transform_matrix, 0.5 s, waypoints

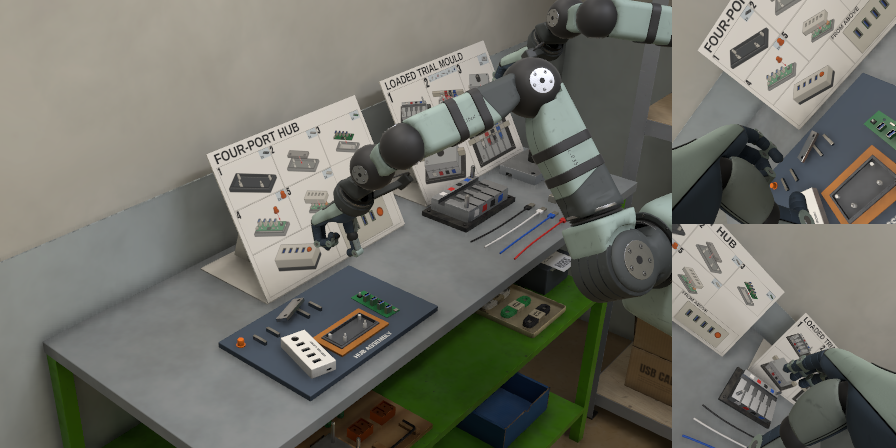R 481 38 342, 0 0 -100, 100 0 0, 81, tips 13 -10 103, 18 89 104, 3 90 105, -11 90 102. L 425 473 176, -12 -4 -99, -95 -28 13, 23, tips 13 -15 91, 14 -64 92, 5 -37 62, -9 -34 55. Camera -632 1223 938, 72 -50 -48, -57 -82 1
right matrix: 0.000 1.000 -0.001 0.481 1.000 0.000 -0.002 0.038 -0.002 -0.001 -1.000 0.342; gripper: 0.081; thumb: 0.013 -0.010 0.103; index: 0.018 0.089 0.104; middle: 0.003 0.090 0.105; ring: -0.011 0.090 0.102
left matrix: 0.282 -0.951 -0.124 0.425 -0.959 -0.280 -0.037 0.473 0.000 0.129 -0.992 0.176; gripper: 0.023; thumb: 0.013 -0.015 0.091; index: 0.014 -0.064 0.092; middle: 0.005 -0.037 0.062; ring: -0.009 -0.034 0.055

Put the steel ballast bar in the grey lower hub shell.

right matrix: 0.000 1.000 0.000 0.480 1.000 0.000 -0.001 0.038 -0.001 0.000 -1.000 0.342
left matrix: 0.516 -0.831 -0.208 0.527 -0.857 -0.503 -0.116 0.527 -0.008 0.238 -0.971 0.052; gripper: 0.020; thumb: 0.013 -0.016 0.091; index: 0.014 -0.063 0.092
